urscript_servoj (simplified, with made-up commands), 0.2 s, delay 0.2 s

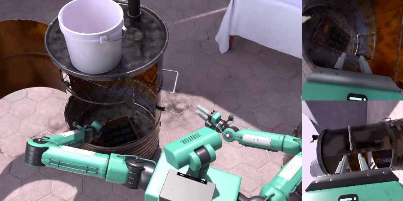R joints 93 28 -112 110 -57 -27 -127, 584 109 654, 41 91 4, 5 2 -100, 36. L joints 58 107 -97 115 2 -7 153, 435 610 448, 78 0 -63, 58 -39 72, 45. Torso joints 202. Camera -634 -56 2065, 63 22 -75, 35 -94 2
right: servoj([1.6258, 0.4942, -1.9481, 1.9238, -0.9938, -0.4766, -2.2187])
right: rq_move(172)
left: servoj([1.0187, 1.8732, -1.7012, 2.0017, 0.0276, -0.1307, 2.6746])
left: rq_move(151)
set_torso([0.202])

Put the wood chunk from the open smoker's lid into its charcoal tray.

right: servoj([1.6220, 0.4933, -1.9490, 1.9219, -0.9967, -0.4778, -2.2189])
left: servoj([0.8364, 2.0441, -1.6228, 2.2675, 0.1748, -0.2793, 2.5431])
set_torso([0.204])
